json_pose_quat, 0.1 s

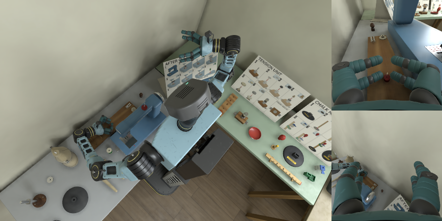R 304 -265 574, 78 56 -28, 61 -79 10, 112, tips 19 -66 131, 19 66 131, -19 66 131, -19 -66 131. L 434 141 42, -20 -92 -35, -98 21 0, 13, tips 19 15 109, 19 -15 109, -19 -15 109, -19 15 109. Base. Camera -2 308 1290, 18 -35 -92, -73 -68 12
{"right": {"position": [0.304, -0.265, 0.574], "rotation": [0.156, -0.748, -0.284, -0.579], "gripper": 0.112, "thumb": [0.019, -0.066, 0.131], "index": [0.019, 0.066, 0.131], "middle": [-0.019, 0.066, 0.131], "ring": [-0.019, -0.066, 0.131]}, "left": {"position": [0.434, 0.141, 0.042], "rotation": [0.445, 0.516, -0.638, 0.359], "gripper": 0.013, "thumb": [0.019, 0.015, 0.109], "index": [0.019, -0.015, 0.109], "middle": [-0.019, -0.015, 0.109], "ring": [-0.019, 0.015, 0.109]}, "base": [0.000, 0.000, 0.000]}

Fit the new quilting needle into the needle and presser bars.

{"left": {"position": [0.434, 0.141, 0.041], "thumb": [0.019, 0.015, 0.110]}}
